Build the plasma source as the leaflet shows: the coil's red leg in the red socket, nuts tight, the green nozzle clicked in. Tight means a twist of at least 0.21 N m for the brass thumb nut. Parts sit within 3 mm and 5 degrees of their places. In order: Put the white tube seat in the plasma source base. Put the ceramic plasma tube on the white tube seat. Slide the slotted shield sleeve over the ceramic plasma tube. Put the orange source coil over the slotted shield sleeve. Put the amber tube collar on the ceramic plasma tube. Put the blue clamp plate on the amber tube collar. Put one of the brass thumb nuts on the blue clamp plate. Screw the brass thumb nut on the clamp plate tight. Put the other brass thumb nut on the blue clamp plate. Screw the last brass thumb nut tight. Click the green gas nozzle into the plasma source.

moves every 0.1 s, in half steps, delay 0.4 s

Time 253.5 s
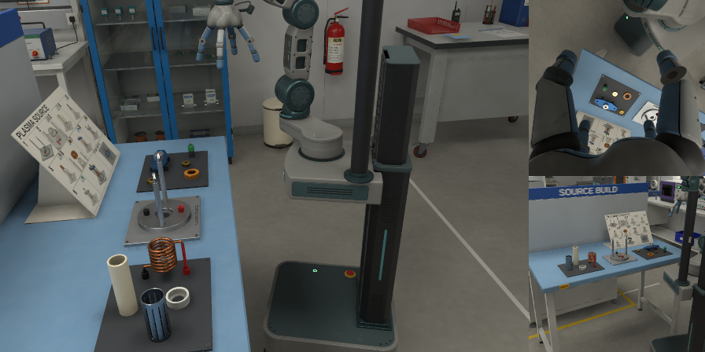C529 R464588602500600500485500401160t500407658i593500658m500593658r407500658e523559623

hold
B500500502
B500500506
B500500513
B500500520
B500500527
B500500533
R500500498 B500500538
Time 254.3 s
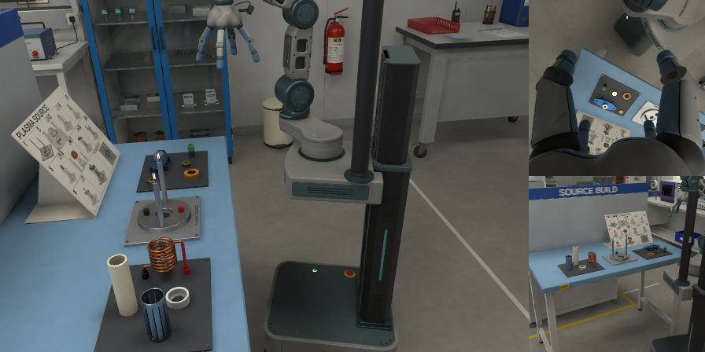C529 R464588601500600500486500401160t500407658i593500658m500593658r407500658e523559623

B500500544
B500500549
B500500554
B500500559
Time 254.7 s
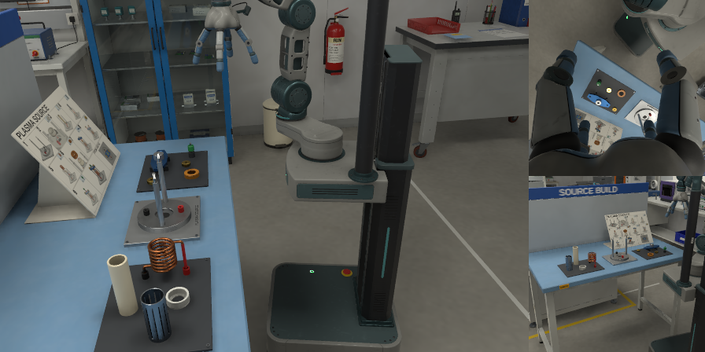C529 R463588593500600500494500400160t500407658i593500658m500593658r407500658e520559620

B500500564
B500500568
B500500571
B500500574
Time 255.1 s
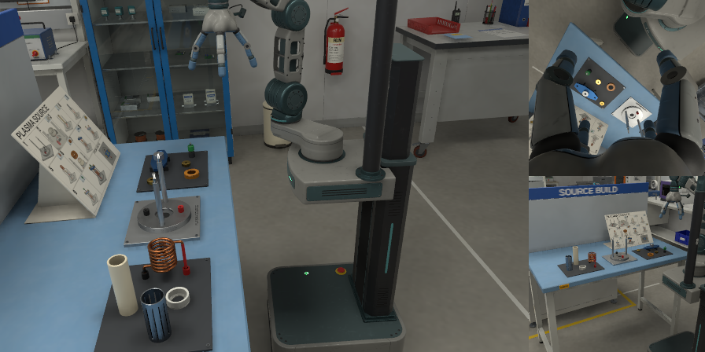C529 R463588578500600500510500400160t500407658i593500658m500593658r407500658e515559615

B500500577
B500500580
B500500583
R500500498 B500500584
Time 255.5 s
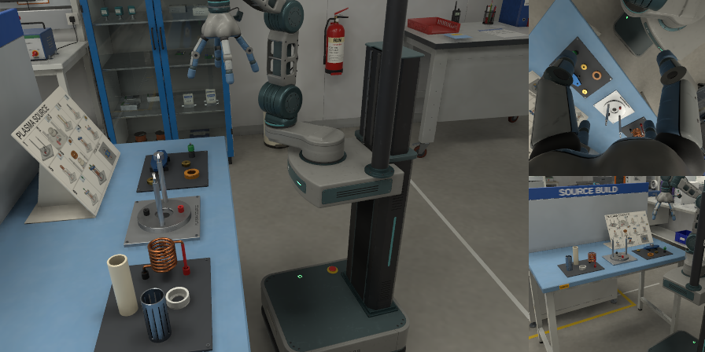C529 R466588559500600500530500405160t500407658i593500658m500593658r407500658e510559606

B500500585
B500500585
B500500585
B500500585
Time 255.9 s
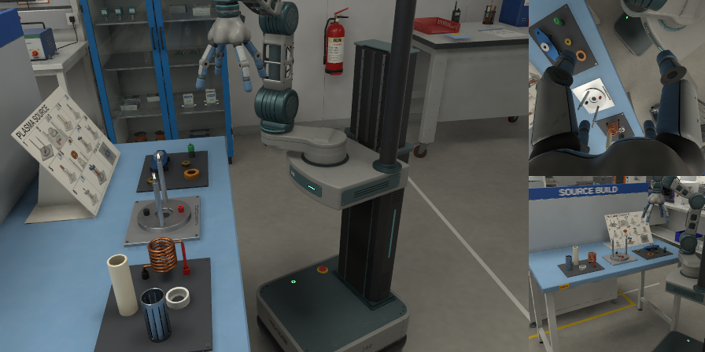C529 R474588538500600500553500415160t500407658i593500658m500593658r407500658e506559594

B500500584
B500500582
B500500580
B500500577
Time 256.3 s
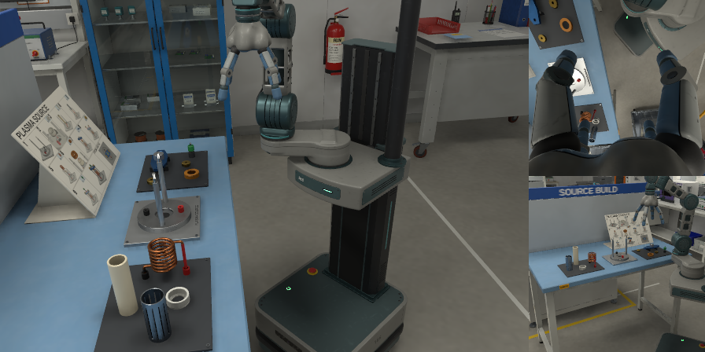C529 R489588519500600500573500431160t500407658i593500658m500593658r407500658e504559581

B500500574
B500500571
B500500567
B500500563
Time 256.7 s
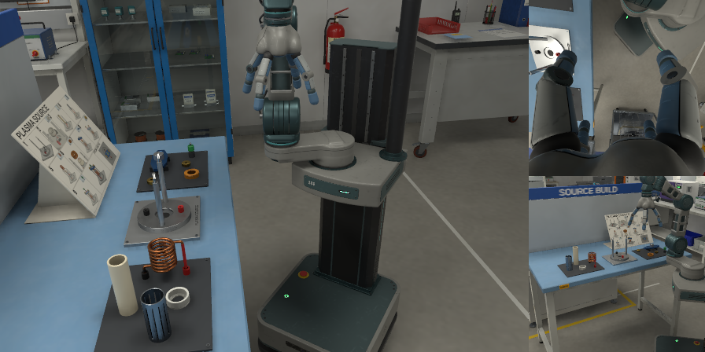C529 R507588505500600500587500451160t500407658i593500658m500593658r407500658e507559569

B500500558
R498500502 B500500553
B500500548
B500500542
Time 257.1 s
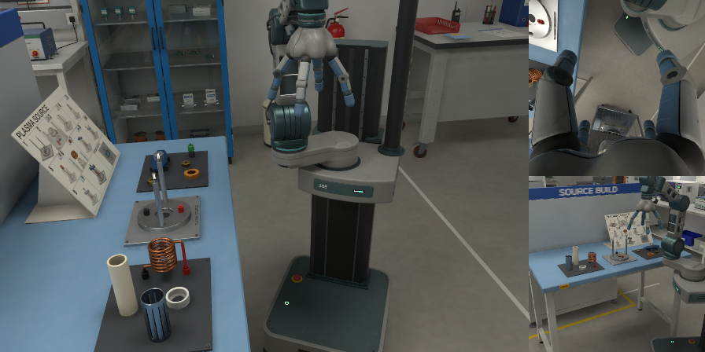C529 R524588496500600500596500471160t500407658i593500658m500593658r407500658e511559559

B500500536
B500500530
B500500524
B500500518
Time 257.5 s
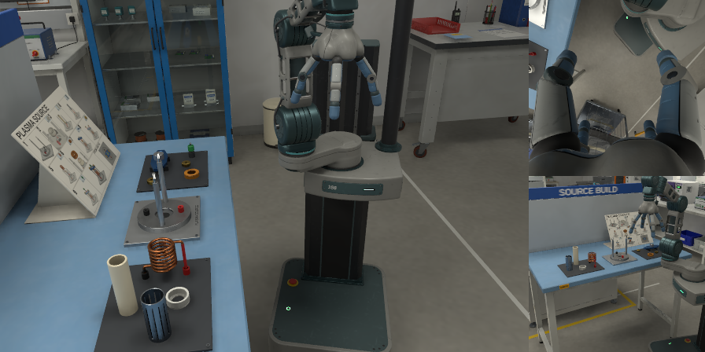C529 R538588493500600500599500486160t500407658i593500658m500593658r407500658e515559552

R498500500 B500500512
hold
B506500501
B519500499
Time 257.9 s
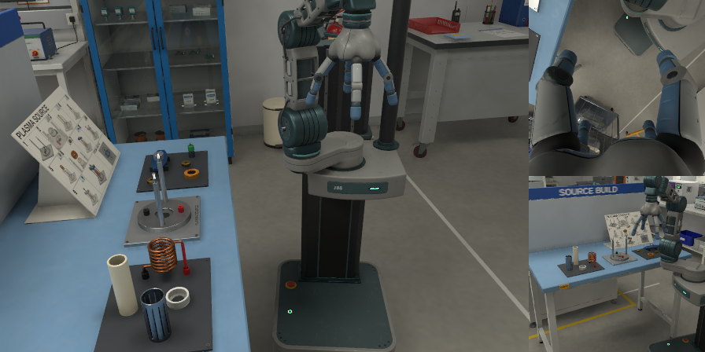C529 R546588492500600500600500495160t500407658i593500658m500593658r407500658e519559548

B534500499
B545500500
B553500500
B556500500
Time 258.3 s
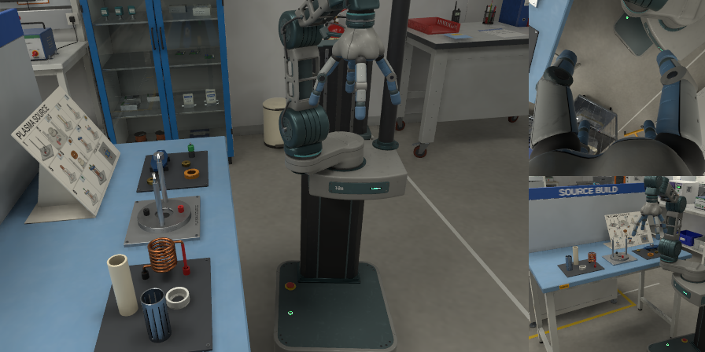C529 R547588490500600500600500496160t500407658i593500658m500593658r407500658e519559547

B555500500
B549500500
B538500500
B524500500
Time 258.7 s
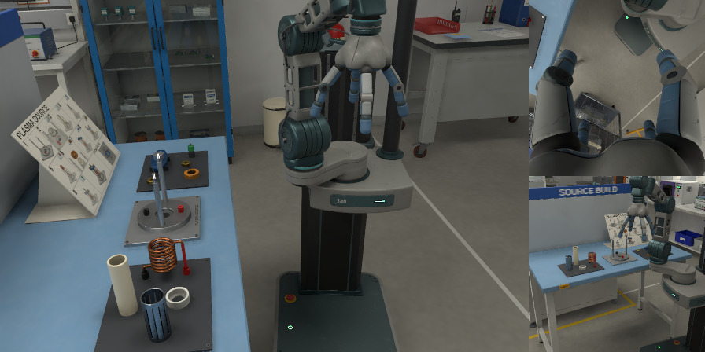C529 R546588469500600500600500496160t500407658i593500658m500593658r407500658e519559528

B510500500
B502500495
B501500487
B503500476
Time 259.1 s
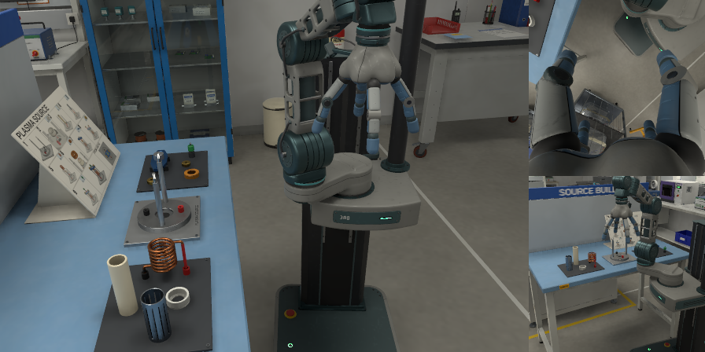C529 R546589449500600500600500496160t500407658i593500658m500593658r407500658e518559507

B504500467
B505500459
B507500452
R498500500 B508500445
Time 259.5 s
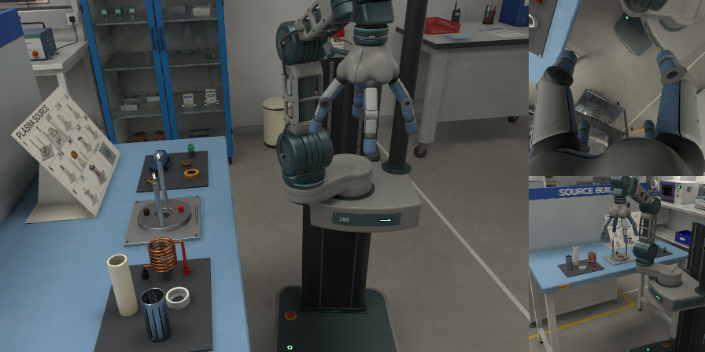C529 R543588449500600500600500494160t500407658i593500658m500593658r407500658e517559505

R498500498 B508500439
B509499433
B510499428
B511499424
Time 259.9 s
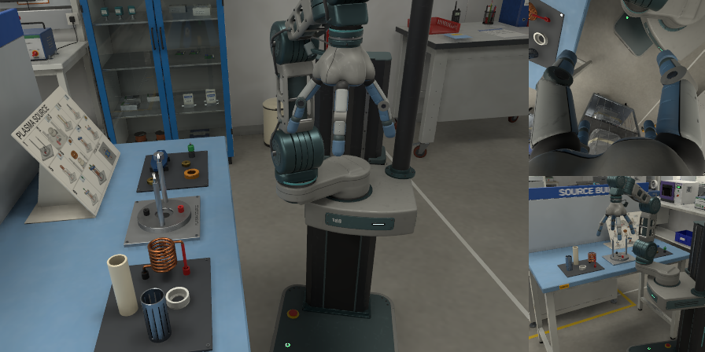C529 R531588448500600500598500481160t500407658i593500658m500593658r407500658e513559507

B511499422
B511499419
B511499418
B511499418
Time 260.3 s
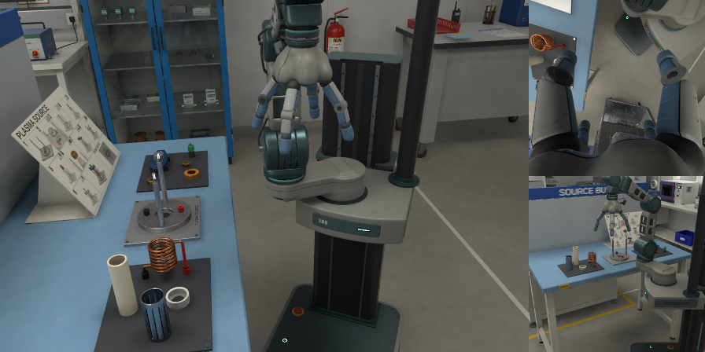C529 R512588450500600500592500461160t500407658i593500658m500593658r407500658e507559512

B511499420
R500500502 B511499422
B511499425
B510499429
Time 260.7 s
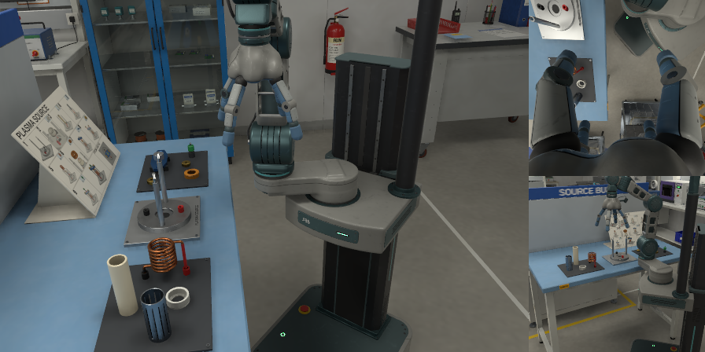C529 R490588459500600500580500440160t500407658i593500658m500593658r407500658e500559519

B509499435
B508499441
B507499447
B507499454
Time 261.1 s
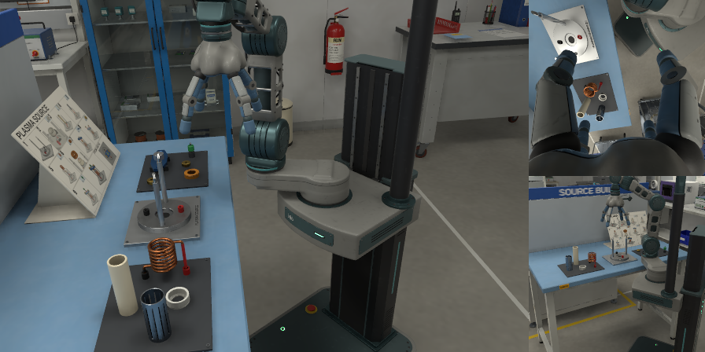C529 R472588471500600500563500423160t500407658i593500658m500593658r407500658e496559528

B506500463
R500500498 B504500471
B502500479
B501500488
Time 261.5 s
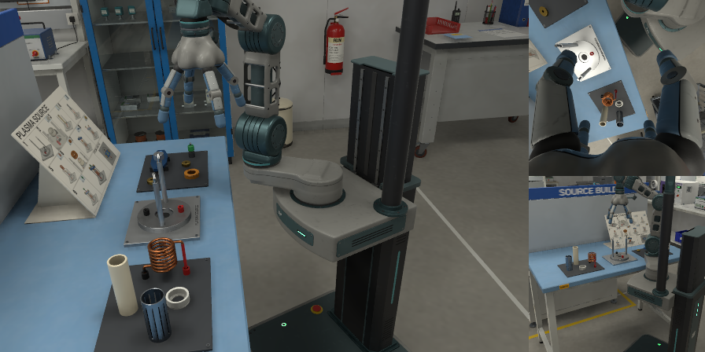C529 R461588483500600500549500413160t500407658i593500658m500593658r407500658e494559535

R500500498
hold
hold
hold
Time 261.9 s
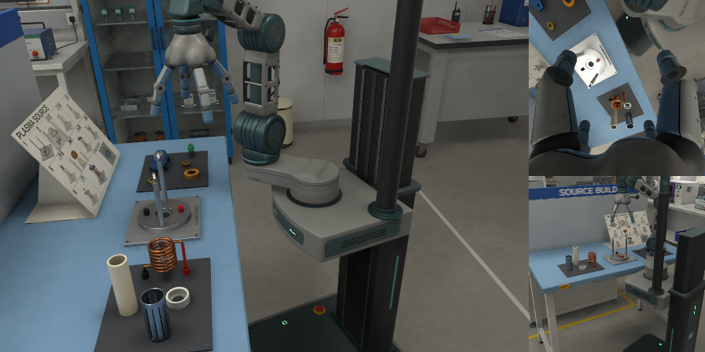C529 R456588489500600500542500409160t500407658i593500658m500593658r407500658e494559539

R498510482500508500500t500503500i497500500m500497500r503500500
R497522462500516500500t500512500i488500500m500488500r512500500
R495536436500526500500t500512500
R493546418500534500500t500511499i489500499m500489499r511500499
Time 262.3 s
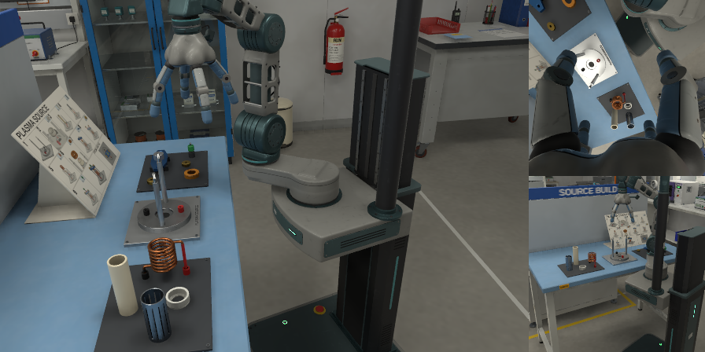C529 R456588489500600500541500409160t500407658i593500658m500593658r407500658e494559539

R490552408500540500500t500511499i490500499m500490499r510500499
R490554406498542500500t500512500i489500500m500489500r511500500
R492554406498540500500t500513500i488500500m500488500r512500500
R492554406498540500500t500513500i488500500m500488500r512500500
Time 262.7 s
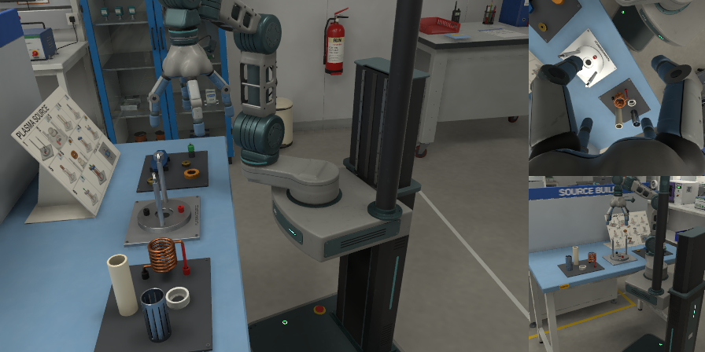C529 R455594479500600500528500404145t500419658i582500658m500582658r418500658e491559535

R490554404498540500500t500512500i488500500m500488500r512500500
R490554404498542502500t500512500i488500500m500488500r512500500
R490554404498542502500t500512500i488500500m500488500r512500500
R492554404498540502500t500512500i488500500m500488500r512500500
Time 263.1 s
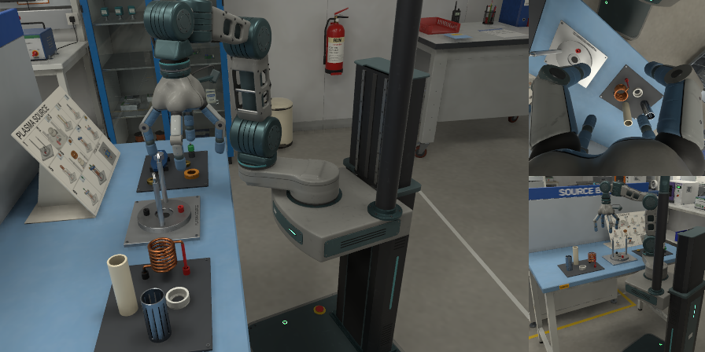C529 R453605460500600501499501400117t500434657i569500658m500569658r431500658e485559523

R492556406498540502500t500512500i488500500m500488500r512500500
R490562410498540500500t500511500i488500500m500488500r512500500
R491574424498534500500t500505500i488500500m500488500r512500500
R493588444498526500500t500503500i495500500m500495500r505500500
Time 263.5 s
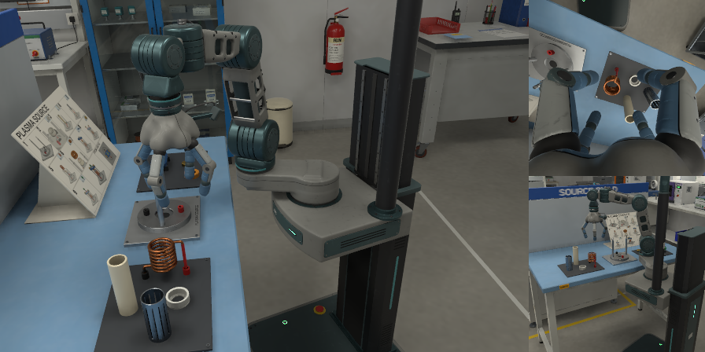C529 R451617440500600500469500405087t500449657i555500658m500555658r445500658e480561507

R497600468
R498604486t500505499i495500499m500495499r505500499
R498604498498500500500t500501500i499500500m500499500r501500500
R500596502t500503500i494500499m500494499r506500499
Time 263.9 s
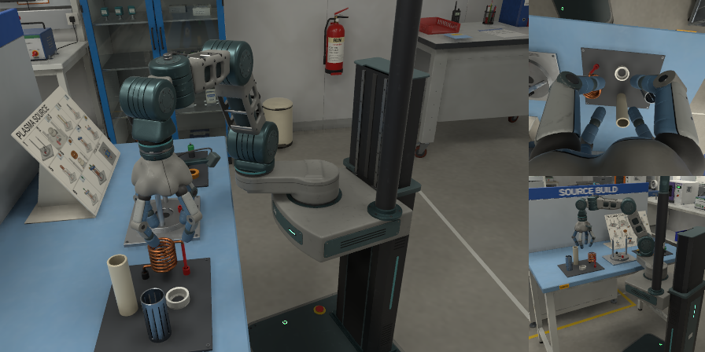C529 R449631423500600501445501416062t500460657i541500658m500541658r459500658e476566491

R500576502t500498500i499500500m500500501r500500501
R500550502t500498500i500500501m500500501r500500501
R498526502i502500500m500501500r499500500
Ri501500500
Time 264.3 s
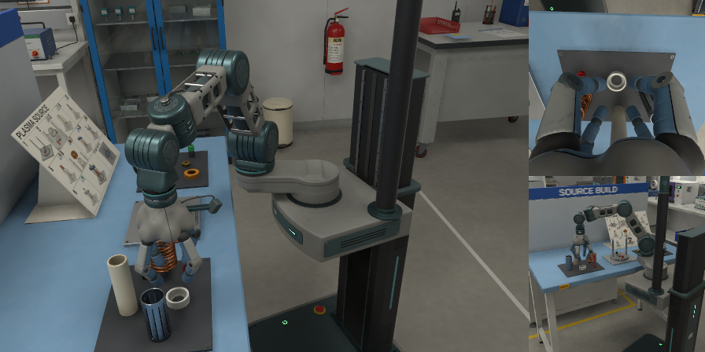C529 R449653419500600501442501419057t500463657i539500657m500539657r461500657e474570485

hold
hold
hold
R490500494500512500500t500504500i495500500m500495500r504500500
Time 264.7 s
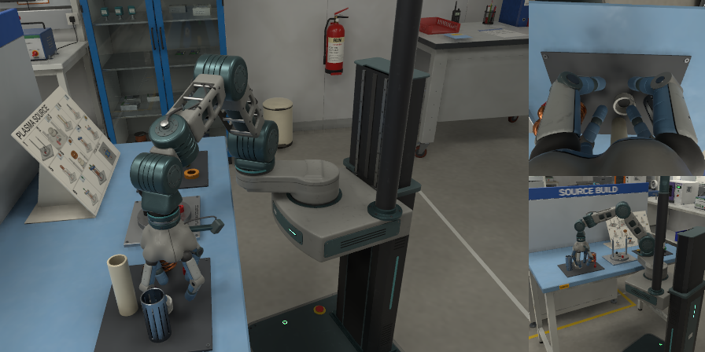C529 R449662420500600500442500419058t500462657i538500657m500538658r462500658e473572483

R480500490500522500500
R474504488500526500500t500504500r504500500
R476508488500526500500i497500499m500497499r503500499
R484514492t500506498i490500497m500490497r510500497
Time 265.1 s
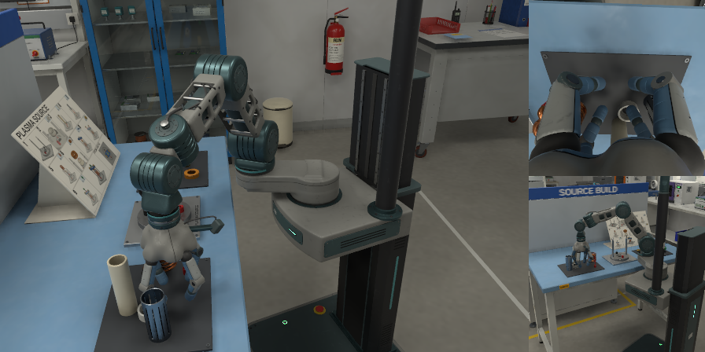C529 R449662420500600500441500419057t500462657i538500657m500538657r462500657e473572483

R492520496500506502500t500501499i497500499m500497499r503500499
R498522500t500505499i492500498m500492498r508500498
R502520502500498500500t500499501i501500501m500501501r499500501
R506512506500488500500t500503500i496500499m500496499r504500499
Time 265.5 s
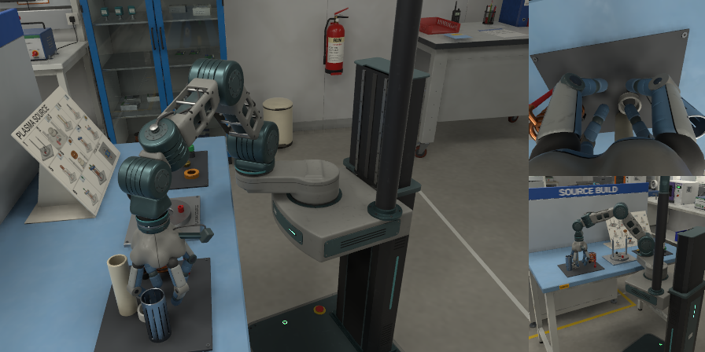C529 R444663417500600500428500431047t500466657i533500657m500533657r467500657e470574480

R512504512500476500500t500497501i506500502m500506502r494500502
R516498516498468500500t500498501
R516498518500466500500
R514500518500466500500
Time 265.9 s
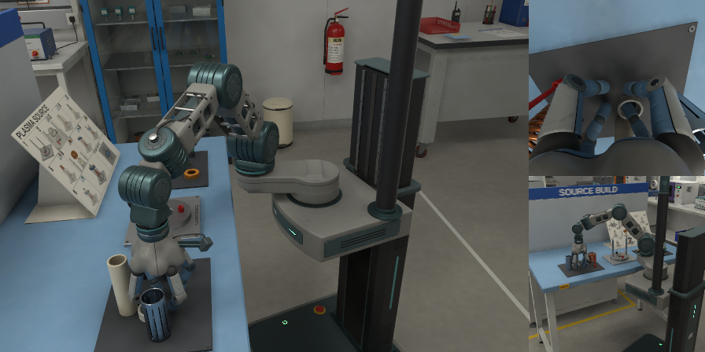C529 R444667417500600500428500431038t500470656i527500656m500527656r473500656e470575478

R516500516500466500500
R516500516500466500500
R514498514500468500500
R506494508500480500500
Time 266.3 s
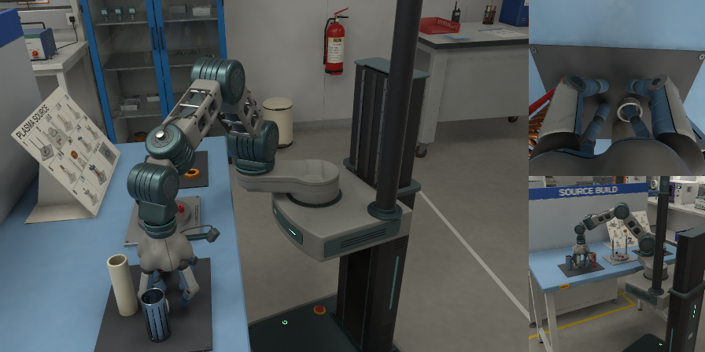C529 R447667420500600500445500416045t500468657i532500657m500532657r468500657e471573481

R500486500
R498478496
R496474494502504500500
R492478490502526500500
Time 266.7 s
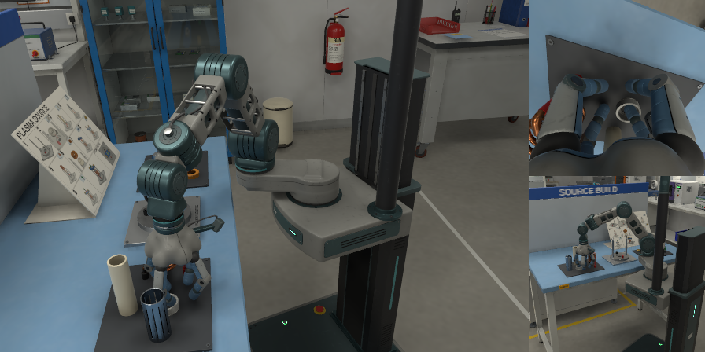C529 R450667423500600500466499406046t500468657i532500657m500532657r468500657e473572485

R490488482500548500500t500494500i506500500m500506500r494500500
R488496474500558500500
R485500470500556500500
R483500470500546500500
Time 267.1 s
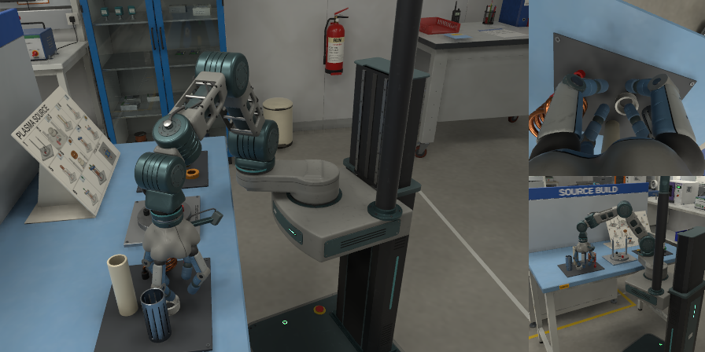C529 R449663423500600500465500406046t500468657i532500657m500532657r468500657e473571485

R486500476500536500500m500501500
R492500486498520500500
hold
hold
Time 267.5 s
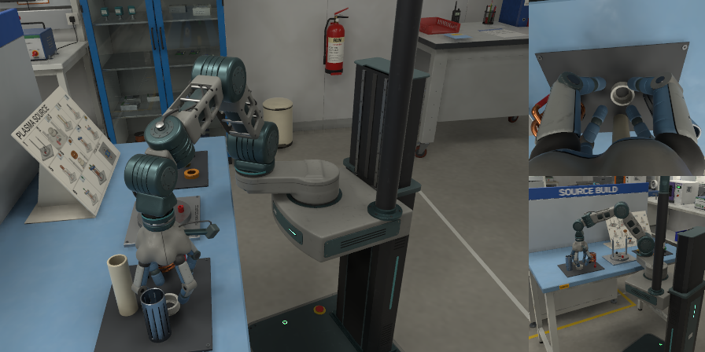C529 R446662417500600500431500427057t500462657i538500657m500538657r462500657e472572481

R500500500500500500500
hold
R500506500
R500516502
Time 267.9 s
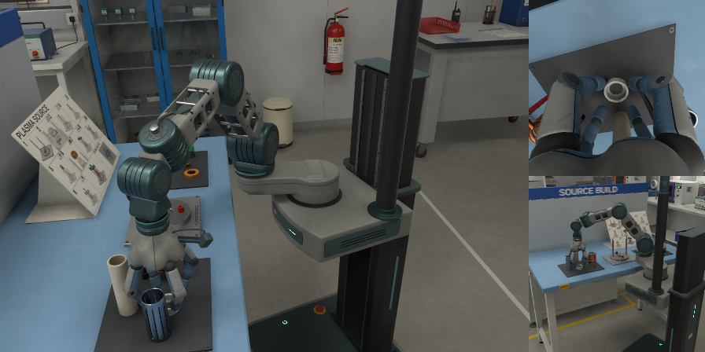C529 R445662415500600500423500436057t500462657i538500657m500538657r462500657e471573478

R500524502
R502526502
R502518500
R500508500
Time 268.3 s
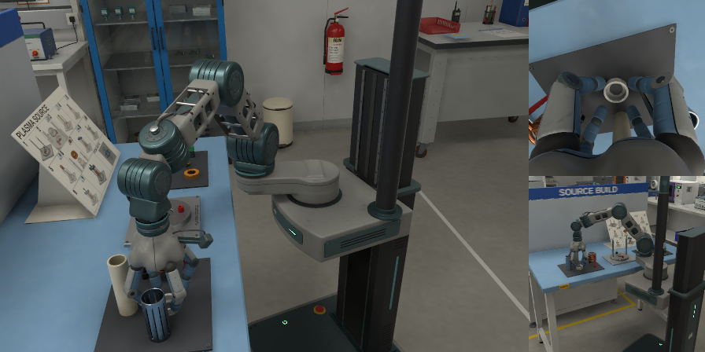C529 R445663415500600500423500437057t500462657i538500657m500538657r462500657e471573478

hold
hold
Rt500505500i495500500m500495500r504500500
hold
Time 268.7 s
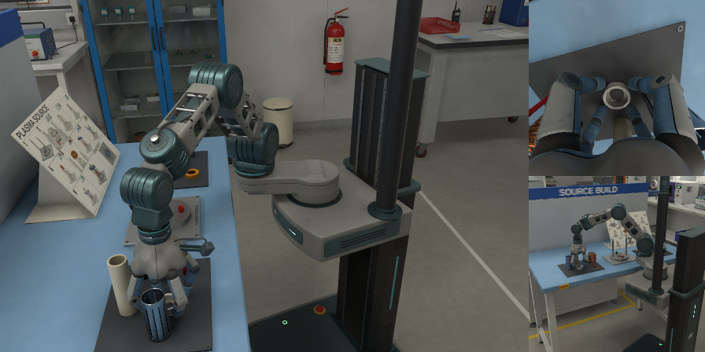C529 R445667415500600500423500437057t500462657i538500657m500538657r462500657e470575477

Rt500505500r504500500
Rt500505500i495500500m500495500r504500500
Rt500505500i495500500m500495500r504500500
Rt500501500m500499500r504500500
Rt500501499i499500499m500498499r501500499
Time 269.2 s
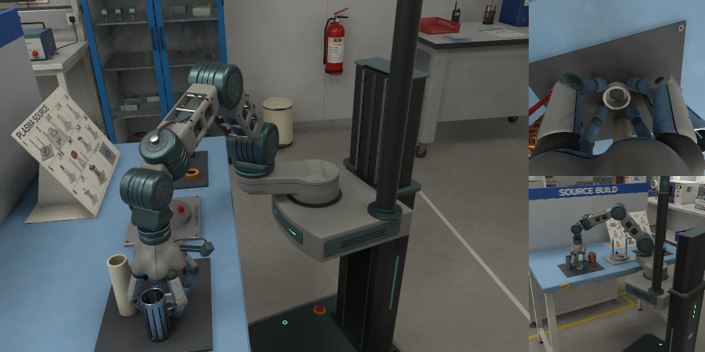C529 R445667415500600500423500437051t500465657i535500657m500535657r464500657e470575477

Rt500505498i494500498m500493498r505500498
Rt500508497i490500496m500488496r510500496
Rt500509497i487500495m500486495r512500496
Rm500487495
hold
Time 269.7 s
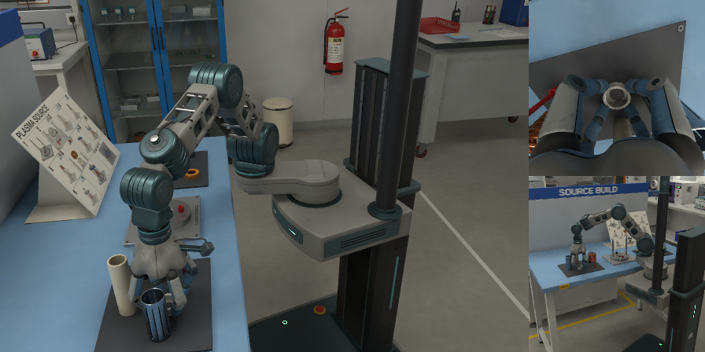C529 R445667415500600500423500437046t500468658i532500658m500533658r467500658e470575477

Ri489500496
hold
hold
R500482500
R500460500
